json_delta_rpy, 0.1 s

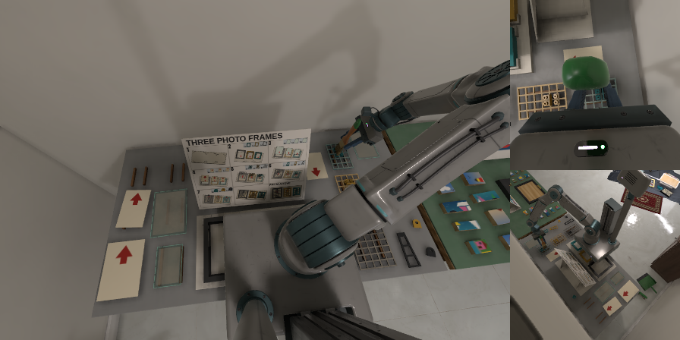R 434 -264 118, 6 52 -85, 100 -3 5, 34. Base. Head -6 62. Camera -12 143 797, 47 -5 -88, -10 -99 0

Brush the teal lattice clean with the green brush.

{"arm": {"position": {"x": -0.2, "y": -0.4, "z": -0.1}, "grip": 0.22}}
